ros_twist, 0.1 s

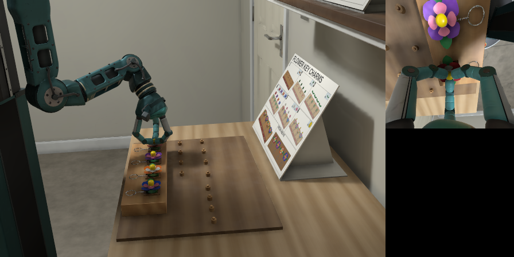R 300 178 63, 0 0 -100, -92 38 0, 10, tips 0 -13 135, 11 6 136, -12 7 136. Base. Camera 707 -1031 592, -21 91 -36, 98 21 -5

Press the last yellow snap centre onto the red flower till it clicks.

twist: {linear: {x: 0.001, y: -0.001, z: -0.025}, angular: {x: 0.00, y: 0.00, z: 0.00}}
gripper: {position: 0.000}
thumb: {thumb_x: 0.000, thumb_y: 0.013, thumb_z: -0.015}
index: {index_x: -0.020, index_y: -0.010, index_z: -0.020}
middle: {middle_x: 0.010, middle_y: -0.010, middle_z: -0.020}
cmd_vel: {linear: {x: 0.000, y: 0.000}, angular: {z: 0.00}}
